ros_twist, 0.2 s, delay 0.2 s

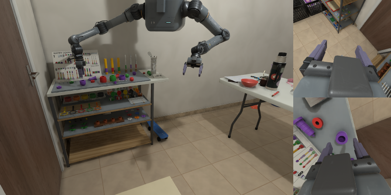R 434 -596 935, -1 1 -100, 84 54 0, 69. L 358 320 1024, 78 0 -62, 0 -100 0, 94. Base. Camera 1463 464 1326, -84 -36 -41, -40 92 0

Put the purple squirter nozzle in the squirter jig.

right_twist: {linear: {x: 0.000, y: 0.000, z: -0.013}, angular: {x: 0.00, y: 0.00, z: 0.00}}
right_gripper: {position: 0.069}
left_twist: {linear: {x: 0.000, y: 0.000, z: 0.000}, angular: {x: 0.00, y: 0.00, z: 0.00}}
left_gripper: {position: 0.094}
cmd_vel: {linear: {x: 0.000, y: 0.000}, angular: {z: 0.00}}
